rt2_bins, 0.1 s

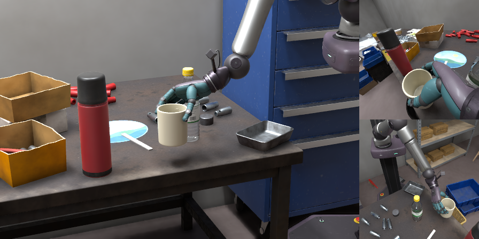R 657 348 154, 43 63 -64, 83 -56 0, 80, tips 16 -1 125, 20 94 126, 4 94 125, -12 92 121, -28 103 103. Camera 593 1969 737, 2 -94 -35, -100 -2 -1

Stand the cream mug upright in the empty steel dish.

0 112 121 128 128 128 132 82 128 128 128 128 128 128 128 128 128 128 128 128 128 128 128
